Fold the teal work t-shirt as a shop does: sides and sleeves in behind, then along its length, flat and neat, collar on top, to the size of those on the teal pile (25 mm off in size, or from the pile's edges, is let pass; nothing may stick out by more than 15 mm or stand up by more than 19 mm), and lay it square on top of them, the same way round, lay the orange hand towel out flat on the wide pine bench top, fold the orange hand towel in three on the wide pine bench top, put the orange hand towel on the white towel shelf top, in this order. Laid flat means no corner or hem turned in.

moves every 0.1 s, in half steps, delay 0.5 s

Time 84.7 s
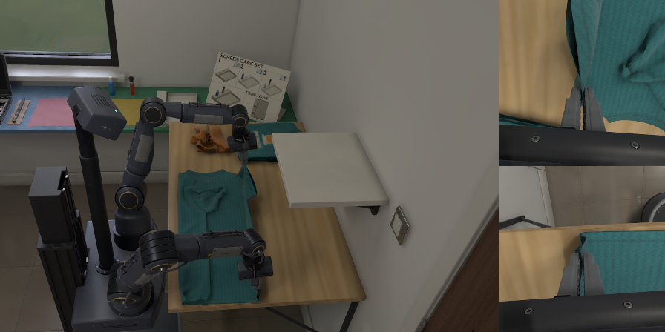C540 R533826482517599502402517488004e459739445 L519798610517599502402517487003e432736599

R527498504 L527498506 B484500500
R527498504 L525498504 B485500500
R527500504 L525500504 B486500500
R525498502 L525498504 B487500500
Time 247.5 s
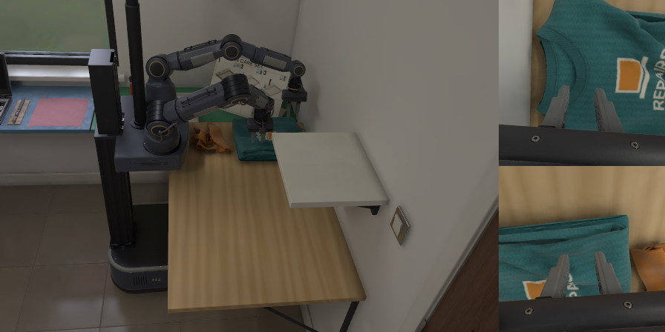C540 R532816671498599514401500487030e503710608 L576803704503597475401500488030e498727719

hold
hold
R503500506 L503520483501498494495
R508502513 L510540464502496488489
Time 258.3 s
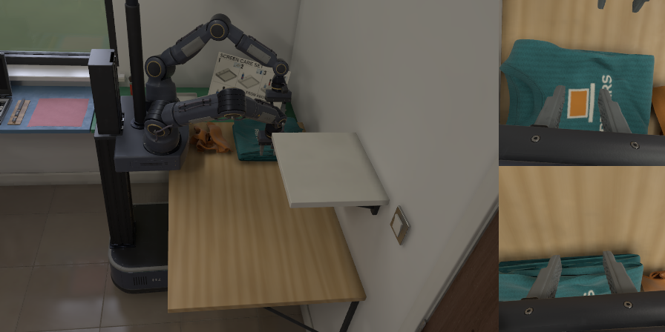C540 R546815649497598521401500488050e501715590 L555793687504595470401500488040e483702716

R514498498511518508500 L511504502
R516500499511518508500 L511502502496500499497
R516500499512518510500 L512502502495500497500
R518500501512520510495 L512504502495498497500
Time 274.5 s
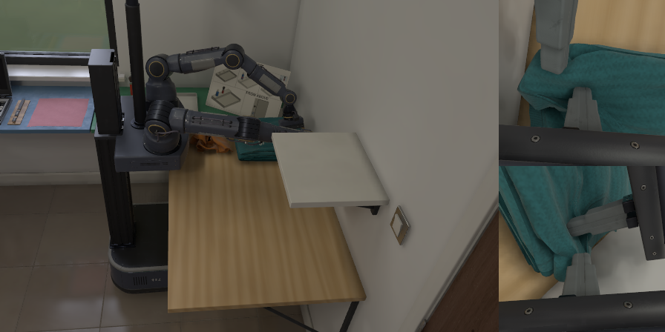C540 R588822682506564576505423564000e518754608 L580829687522591465403516481000e500735716

R477432496
R450444490
R426486484
R439528486
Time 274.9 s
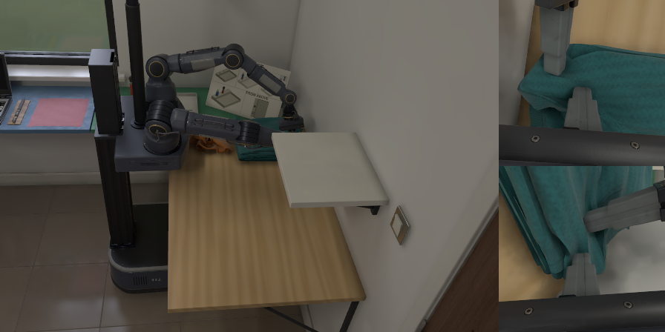C540 R590829682506564576505423564000e518761612 L580829687522591465403516481000e500734716

R468552493
R486548500 L498500502
R496526501
R496510501
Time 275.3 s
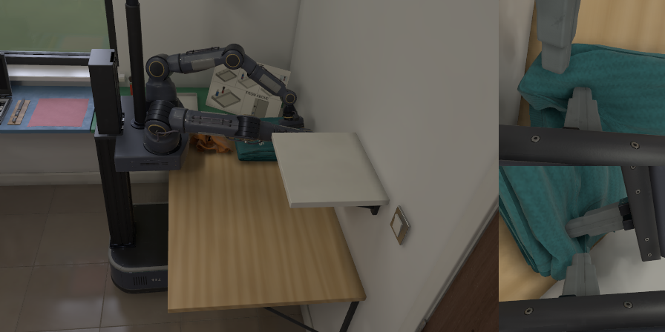C540 R582820680506565576505424564000e516746600 L580829687522591465403516481000e500735716

R496496501
R492462499
R483432497e487450480
R463446494
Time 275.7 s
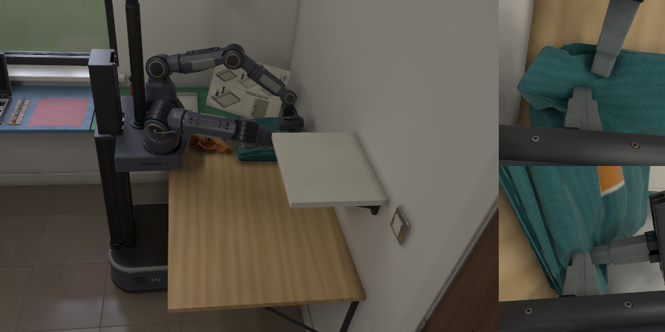C540 R576829679506564576505423564000e515751598 L580829687522591465403516481000e500735716

R448484490
R458528491
R477554496
R490548500500500500500
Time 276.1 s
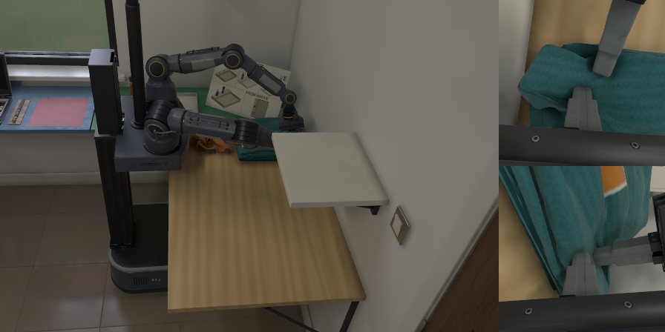C540 R575824678506564576505423564000e514745595 L580830687522591465403516481000e500735716

R496526501
hold
R498496500
R498462500
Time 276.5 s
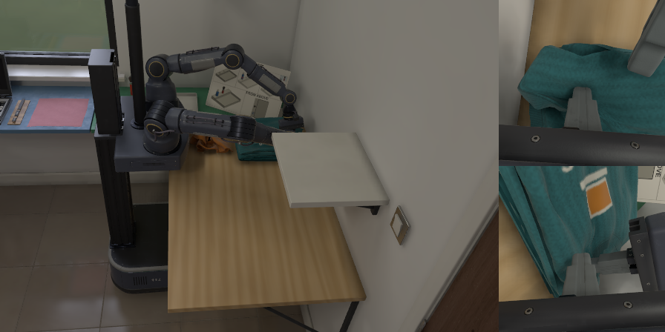C540 R567824676506564576505424564000e512745590 L580829687522591465403516481000e500735716

R498432500
R498446502
R496480503
hold
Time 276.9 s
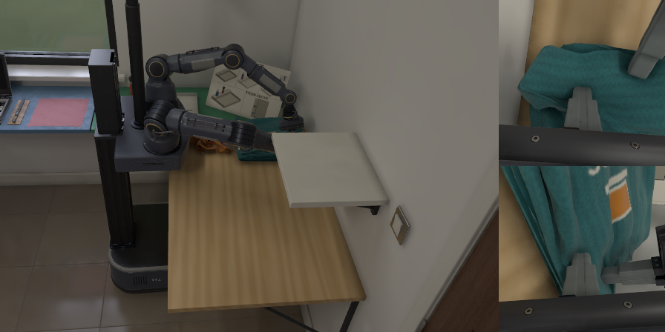C540 R566829676506564576505423564000e512747590 L580829687522591465403516481000e500735716

hold
R492494499494500499500 L496484501502500500500
R483492497488498500500 L496468503
R477490496484498501500 L494454503502500500500
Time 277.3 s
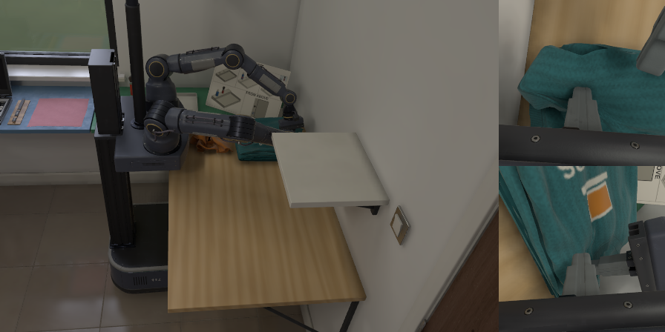C540 R566820676506564576505424564000e511740589 L580829687522591465403516481000e500735716

R473490494482498501500 L490446504502500502512
R466490493480496501500 L481432507503502506500
R462492492480496501500 L472422513503504508525
R460494490480496501500 L460420515502504510500
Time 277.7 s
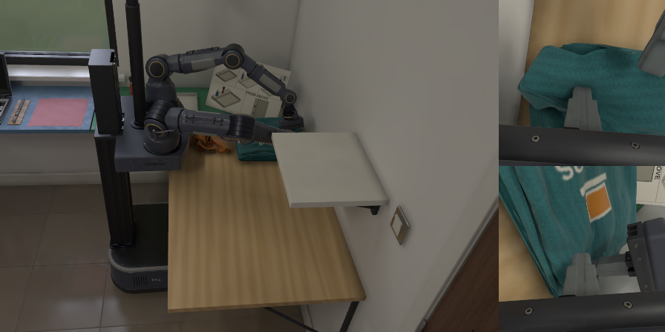C540 R565819676506567574505425566000e510736591 L580827687522591466403516481000e499732715

R455498487478496502500 L450420514502504512526
R452498481478496502500 L445434513502504512500
R451498475478494500500 L446448507502504510508
R453500473478494500500 L446464503502502510500
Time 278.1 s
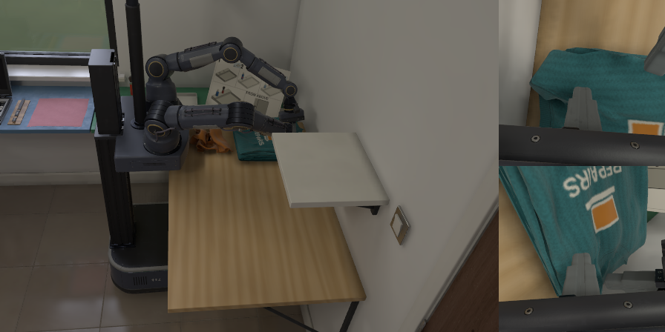C540 R559817674504576564504435576000e508725595 L577815688520593468403514482003e495722715

R453500473480494501500 L445472499501502508506
R457500474484494501500 L449482498501502508500
R464500477488496500500 L459488497501502506500
R478500487492498501500 L475494498501502504500
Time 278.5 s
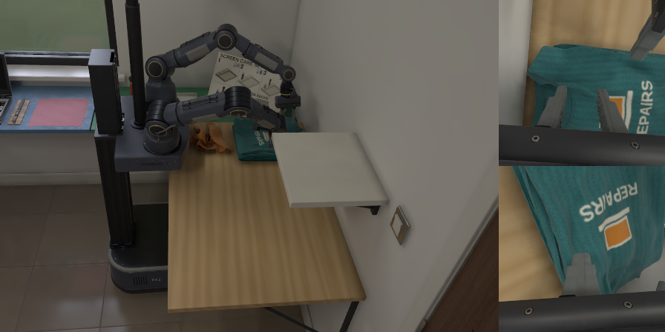C540 R550817671502586552502448586000e504714601 L567799691511594468401507485042e488709717

R491500495 L490496500
hold
hold
hold
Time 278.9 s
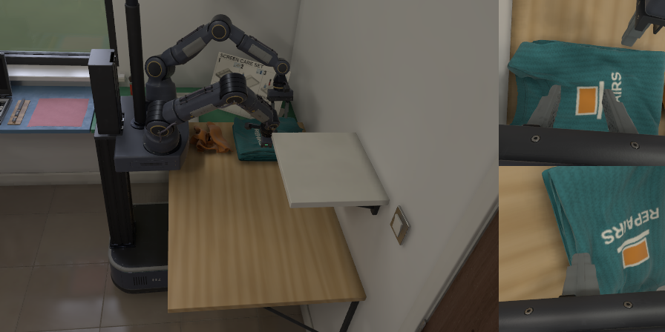C540 R541817665500592540498460592000e500707604 L556794691505595469401501487050e483702717

hold
R488498512 L476518512502500500500
R476500526 L451536524504500499497
R471502533 L436546533504500499500
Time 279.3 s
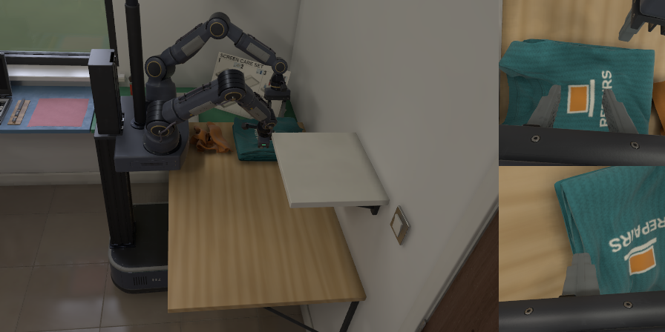C540 R539818664499593538498462593000e500706605 L554794690504595469401500487050e482701717

R469506531 L433548535506500501500
R470510529 L434550533509500503500
R472512527 L436552531508500501500
R477514520 L441548526506500501500
R478518514 L449544522506500501500
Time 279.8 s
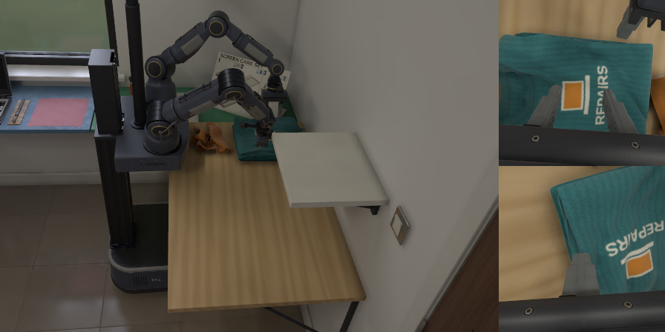C540 R536818667499593538498462593000e499705608 L547799694504596471401501487050e479698719

R481528509 L455542520508500501500
R485534507 L460536515506500501497
R488536504 L469528511506500501500
R492534501 L477524508
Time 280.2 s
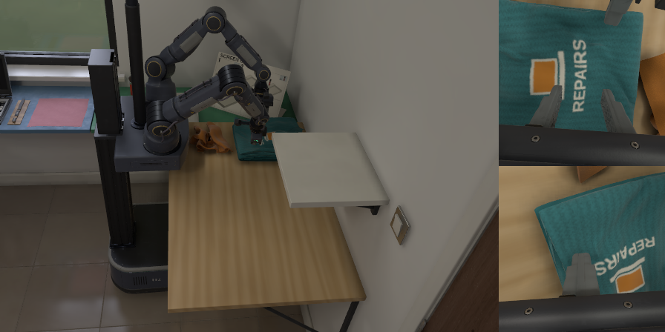C540 R530820673499593537498463593000e500705612 L535809700504597476401501487047e478697721

R496520499 L487534506502500502500
R498504500 L495542505
L497538507
L498526511
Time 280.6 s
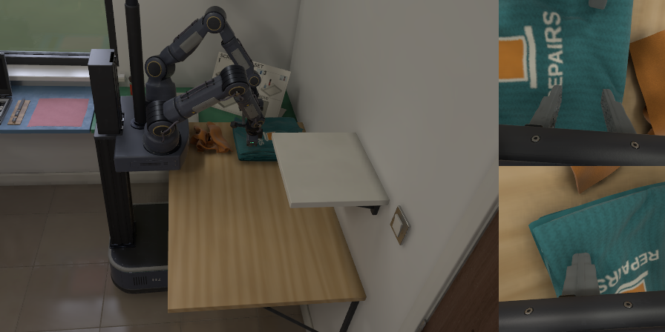C540 R526827676499593538498462593000e503709616 L524819704503598481401500487047e478697721

L497512519
L496502527
L495498531
L493498534
